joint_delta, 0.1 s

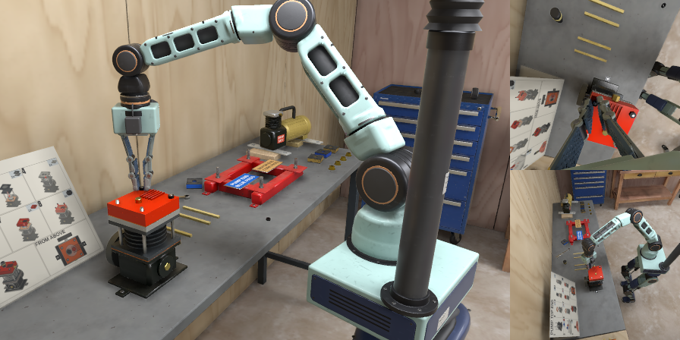R joints 2 38 38 78 -23 72 -99, 552 209 220, 0 0 -100, -70 -72 0, 12. Torso joints 396. Base. Camera -294 757 605, 63 -70 -34, -74 -67 2

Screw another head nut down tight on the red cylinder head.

R465484441502538488737488 B500500500
